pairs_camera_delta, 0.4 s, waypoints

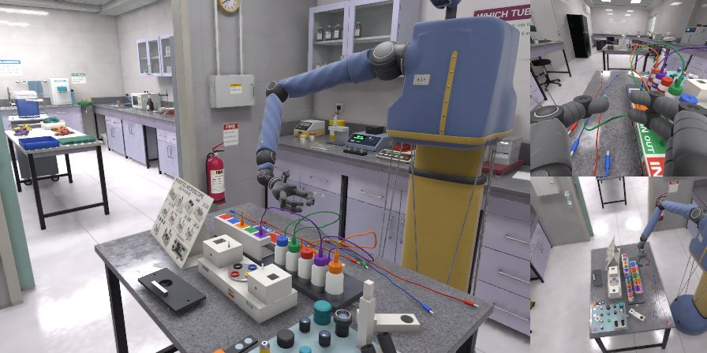R 160 117 1446, 60 43 -67, -79 19 -58, 28, tips 0 -25 158, 15 24 160, -15 25 160. Base. Camera 690, -1 -96 -27

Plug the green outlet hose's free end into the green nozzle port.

position x=+59 y=-9 z=-20 rotation rx=+8.1 ry=-26.1 rz=+3.0 grip=-1 thumb thumb_x=+0 thumb_y=+0 thumb_z=+0 index index_x=+0 index_y=+0 index_z=+0 middle middle_x=+0 middle_y=+0 middle_z=+0 | base forward=+0 left=+0 turn_left=+0.0
